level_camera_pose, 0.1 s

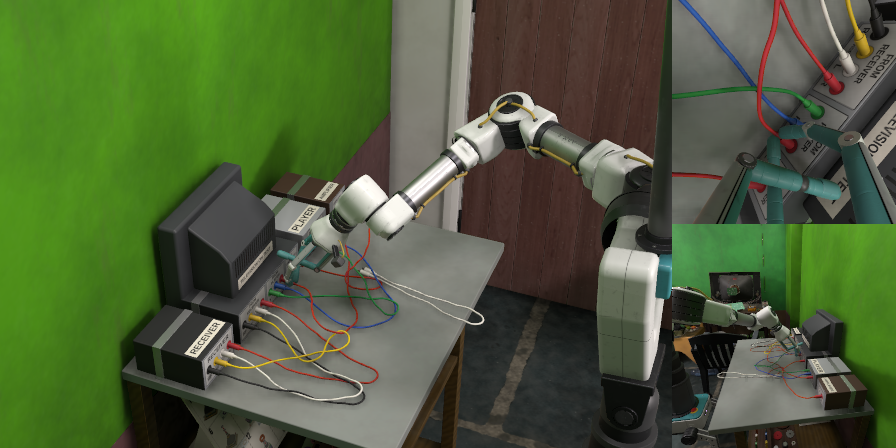R -117 1407 1864, -56 82 14, -79 -58 21, 42, tips 0 53 154, 13 -8 196, 1 -14 193. Base. Camera 1454, -1 56 83, 100 1 0
R471852716444582514421442521042t500500500i500500500m500500500 B500500500

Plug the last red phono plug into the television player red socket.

R470851717443581516422441521042i475511495m515515498
